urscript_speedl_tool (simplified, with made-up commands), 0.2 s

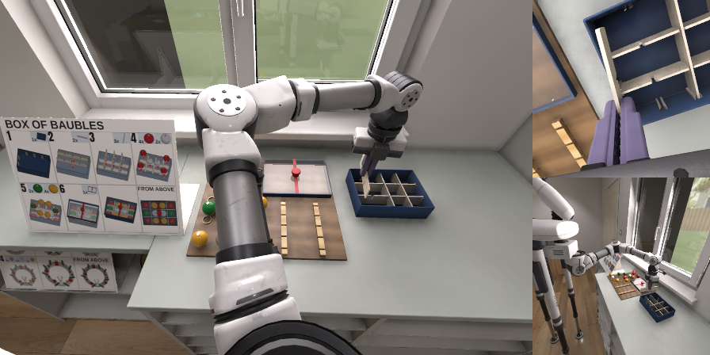R 269 440 464, 0 100 0, 98 0 -18, 2. Base. Head 16 45. Camera 561, 0 71 71, 100 0 0

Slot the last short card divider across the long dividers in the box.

speedl(in_tool([0.038, 0.096, 0.030, 0.01, 0.01, -0.52]), a=5)
rq_move(246)
set_base([0.000, 0.000, 0.00])
set_head([0.00, 0.00])
